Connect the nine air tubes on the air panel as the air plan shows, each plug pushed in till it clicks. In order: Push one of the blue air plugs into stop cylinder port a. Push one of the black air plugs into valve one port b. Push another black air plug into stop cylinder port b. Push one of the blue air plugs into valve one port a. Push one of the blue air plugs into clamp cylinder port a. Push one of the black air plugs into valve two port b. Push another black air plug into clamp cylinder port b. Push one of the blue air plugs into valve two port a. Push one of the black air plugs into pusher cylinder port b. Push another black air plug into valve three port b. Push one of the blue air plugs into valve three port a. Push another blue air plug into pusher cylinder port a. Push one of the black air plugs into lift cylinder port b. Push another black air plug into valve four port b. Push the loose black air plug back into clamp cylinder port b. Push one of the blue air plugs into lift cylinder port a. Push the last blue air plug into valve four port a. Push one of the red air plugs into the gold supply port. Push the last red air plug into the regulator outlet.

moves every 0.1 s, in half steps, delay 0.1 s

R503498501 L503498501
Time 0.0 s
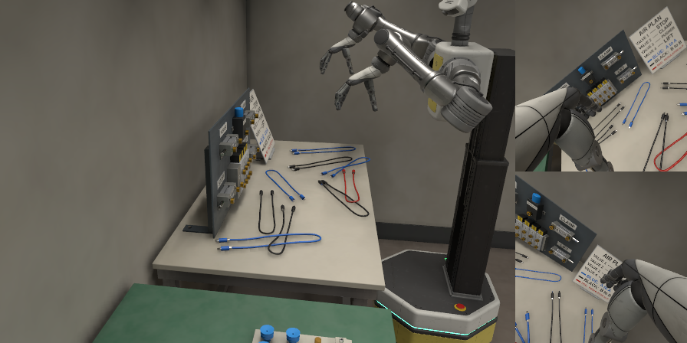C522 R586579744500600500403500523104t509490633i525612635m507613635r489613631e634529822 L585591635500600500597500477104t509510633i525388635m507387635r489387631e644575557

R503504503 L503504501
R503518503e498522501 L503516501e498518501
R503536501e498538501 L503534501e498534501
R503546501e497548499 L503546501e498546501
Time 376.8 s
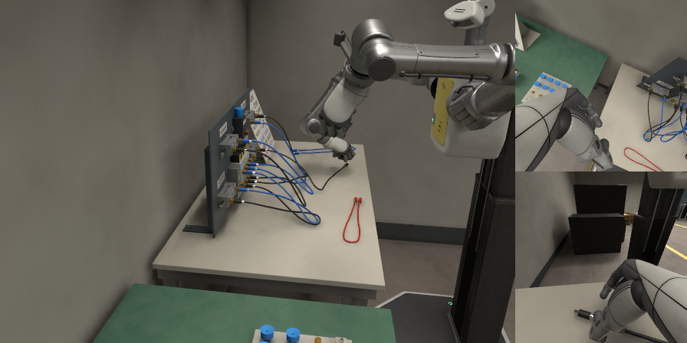C522 R598676731529583547585500447012t516531622i518570624m507547580r489544571e610577749 L546572508525566570568436536012t516469622i518429624m507453580r489457571e638533470

R521538533
R519536527
R513530516
R507524508
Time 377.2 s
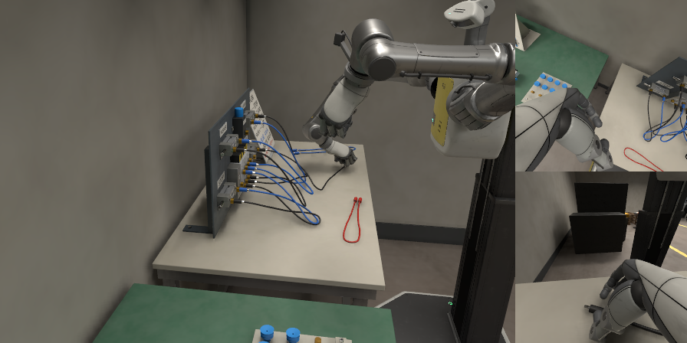C522 R601684737530583547585500447012t516531622i518570624m507547580r489544571e612581750 L546571508525567570568436536012t516469622i518429624m507453580r489457571e638533470

R506522504
R503516501
R503512501
R503508501
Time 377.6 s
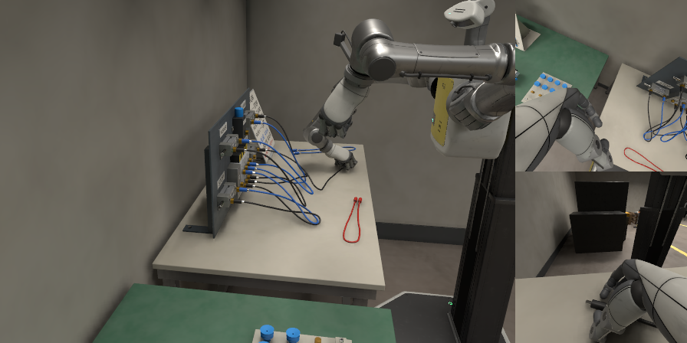C522 R602686737530583547585500447011t516531622i518570623m507547580r489544571e612584749 L546571508525566570568436536012t516469622i518429624m507453580r489457571e638533470

Rt500501501i500499501
Rt500504501i500496501
hold
Rt501504501i500496501
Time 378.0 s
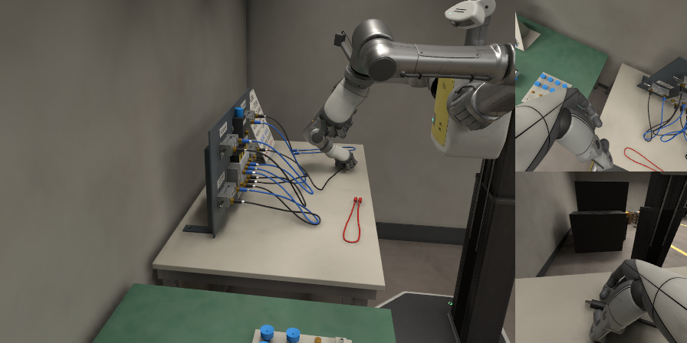C522 R602686736529583547585500447007t517533622i519567623m507547580r489544571e612584749 L546572508525566570568436536012t516469622i518429624m507453580r489457571e637534470

Rt500504501i500496501
Ri500496501
Rt500504500i500495500
Rt500501500i500499500
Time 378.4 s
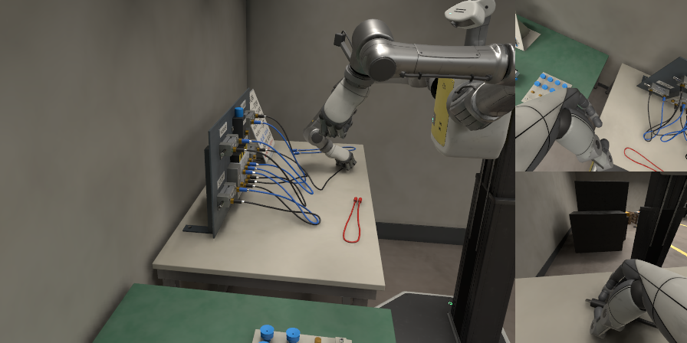C522 R602686736529583547585500447002t517536622i519563624m507547580r489544571e612584749 L546572508525566570568436536012t516469622i518429624m507453580r489457571e637534470

Rt500505499i500496498m500500498r500500498
Rt500508497i501493496m500500496r500500497
Rt501509497i502492496r500500497
Rt500509498m500500497r500500497
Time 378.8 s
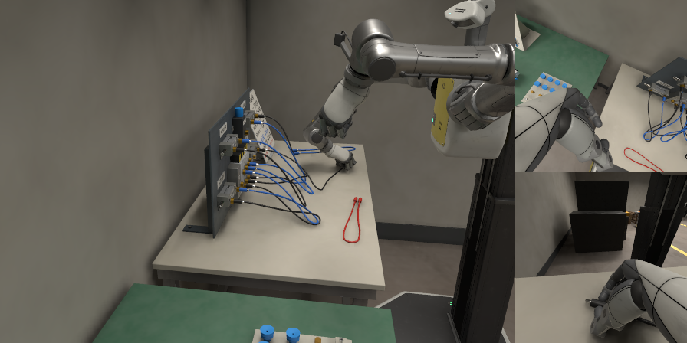C522 R601687737529583547585501447001t518537621i519562622m507547577r489544569e612584749 L546572508525566570568436536012t516469622i518429624m507453580r489457571e637534470

R503504503t500508498m500500497r500500497
Rt500508498m500500497r500500497
hold
Rt501511497i501490495m500500497r500501497
R505502502t502519493i503481490m500500497
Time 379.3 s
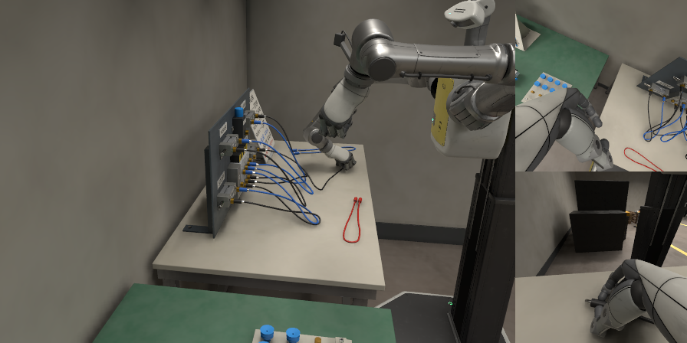C522 R601687737529583547585501447001t518538621i520562623m507547573r489544565e612584749 L546572508525566570568436536012t516469622i518429624m507453580r489457571e638534470

R505500502t503526489i505475485m500500497r500501497
R506492500t503526488i505476484m500501497r500501498
R508482499500498500500t503527488i506476484r500501498
R509468496500494500500t502522491i504480488m500501498r500501498
